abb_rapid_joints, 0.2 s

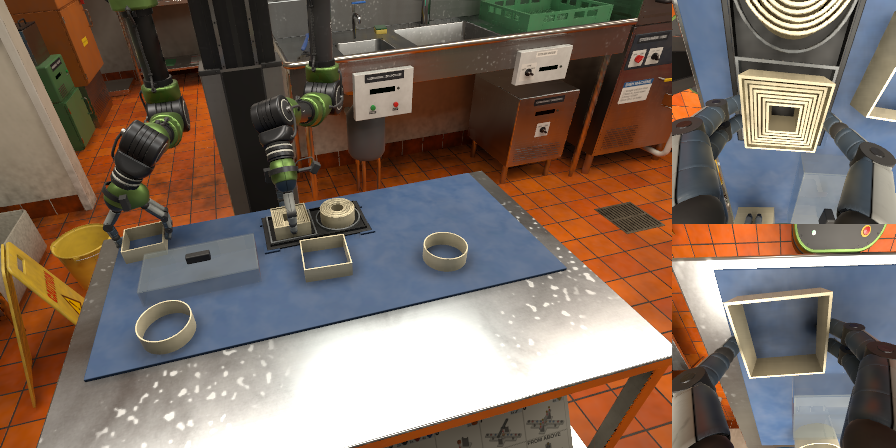R joints 1 -9 117 -41 -101 -105, 403 -296 41, 0 0 -100, -7 100 0, 89, tips 0 -55 145, 12 52 146, -12 52 146. L joints -31 -5 115 -20 -75 -150, 443 47 51, 0 1 -100, 100 0 0, 80, tips 0 48 146, 12 -49 146, -12 -49 146. Torso joints 720. Base. Camera 1277 -9 626, -79 16 -59, 24 97 -6
T_ROB_R: MoveAbsJ [0.8,-8.8,116.7,-40.6,-100.6,-105.4], vmax, fine, tool0;
T_ROB_R: g_MoveTo 89.5;
T_ROB_R: Set_thumb [0.0,-54.9,145.3];
T_ROB_R: Set_index [11.5,51.7,146.5];
T_ROB_R: Set_middle [-11.5,51.7,146.4];
T_ROB_L: MoveAbsJ [-31.1,-5.0,114.6,-20.4,-75.0,-149.8], vmax, fine, tool0;
T_ROB_L: g_MoveTo 80.1;
T_ROB_L: Set_thumb [0.0,48.4,145.5];
T_ROB_L: Set_index [11.5,-48.7,146.3];
T_ROB_L: Set_middle [-11.5,-48.9,146.3];
Set_torso [720.4];
Set_base [0.0,0.0,0.0];

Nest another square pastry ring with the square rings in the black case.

T_ROB_R: MoveAbsJ [0.8,-8.7,116.6,-40.6,-100.6,-105.3], vmax, fine, tool0;
T_ROB_R: g_MoveTo 73.7;
T_ROB_R: Set_thumb [0.0,-47.2,146.3];
T_ROB_R: Set_index [11.5,48.8,146.7];
T_ROB_R: Set_middle [-11.5,48.6,146.6];
T_ROB_L: MoveAbsJ [-31.0,-5.2,114.2,-20.4,-74.3,-149.6], vmax, fine, tool0;
T_ROB_L: g_MoveTo 65.3;
T_ROB_L: Set_thumb [0.0,42.2,145.7];
T_ROB_L: Set_index [11.5,-43.4,146.4];
T_ROB_L: Set_middle [-11.5,-44.7,146.3];
Set_base [0.1,0.1,0.0];
